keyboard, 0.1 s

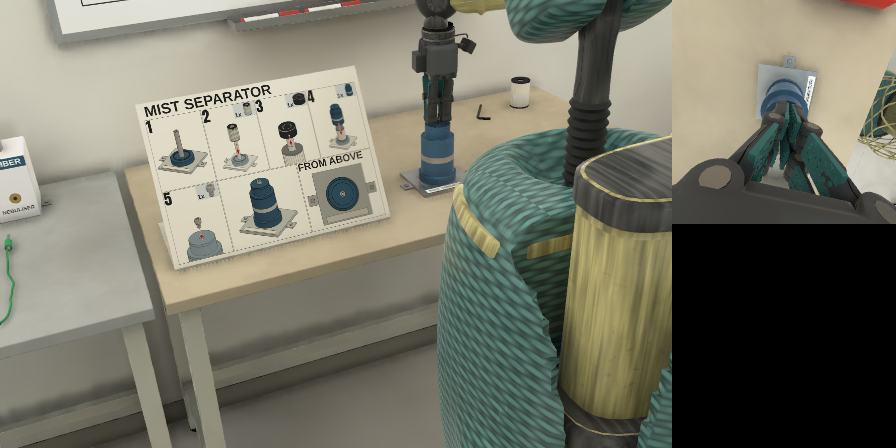R 171 548 1409, 0 100 1, 20 1 -98, 3. Base. Camera 700, -3 49 87, 100 6 0

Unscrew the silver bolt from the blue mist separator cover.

> q11 x3
